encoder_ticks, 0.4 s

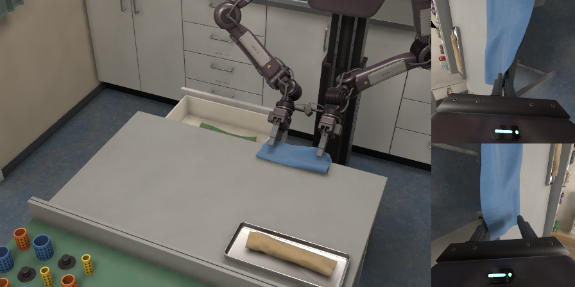R joints 44 31 -120 89 42 -58 -10, 447 -105 851, 77 -1 -64, 64 0 77, 62. L joints -2 19 -61 88 46 -34 -65, 438 60 858, 77 -1 -64, -64 1 -77, 3. Torso joints 905. Base. Camera 1917 357 2069, -71 -33 -62, -41 91 -1
2544,2403,687,3065,2529,1386,1931,62,2024,2262,1356,3052,2566,1660,1305,3,905,0,0,2048

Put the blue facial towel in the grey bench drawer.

2546,2406,683,3076,2535,1381,1925,56,2025,2262,1357,3052,2564,1659,1306,0,904,0,0,2048
